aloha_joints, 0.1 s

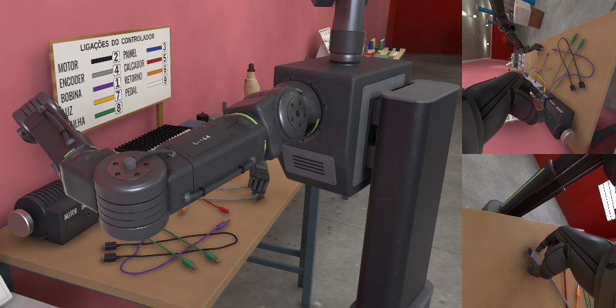R joints 79 46 -124 69 -37 67 28, 448 -274 13, 13 23 -96, -81 59 3, 18, tips 12 18 104, 13 61 105, 5 36 62, -8 34 56, -18 33 49. L joints -18 79 25 108 118 -65 -98, 452 370 278, 57 -5 -82, 9 100 0, 18, tips 12 -18 104, 13 -60 106, 6 -37 62, -8 -34 55, -18 -33 50. Torso joints 815. Base. Camera -392 897 652, 59 -73 -33, -77 -64 2
[-0.308, 1.387, 0.438, 1.892, 2.055, -1.130, -1.714, 0.22, 0.012, -0.018, 0.104, 0.013, -0.060, 0.106, 0.006, -0.037, 0.062, -0.008, -0.034, 0.055, -0.018, -0.033, 0.050, 1.378, 0.807, -2.165, 1.197, -0.644, 1.174, 0.488, 0.22, 0.012, 0.018, 0.104, 0.013, 0.061, 0.105, 0.005, 0.036, 0.062, -0.008, 0.034, 0.056, -0.018, 0.033, 0.049, 0.815, 0.000, 0.000, 0.000]

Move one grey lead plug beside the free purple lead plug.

[-0.307, 1.390, 0.436, 1.891, 2.057, -1.129, -1.714, 0.22, 0.012, -0.018, 0.104, 0.013, -0.060, 0.106, 0.006, -0.037, 0.062, -0.008, -0.034, 0.055, -0.018, -0.033, 0.050, 1.372, 0.802, -2.164, 1.188, -0.640, 1.178, 0.483, 0.15, 0.012, 0.022, 0.104, 0.013, 0.056, 0.105, 0.005, 0.036, 0.062, -0.008, 0.034, 0.056, -0.018, 0.033, 0.050, 0.814, 0.000, 0.000, 0.000]
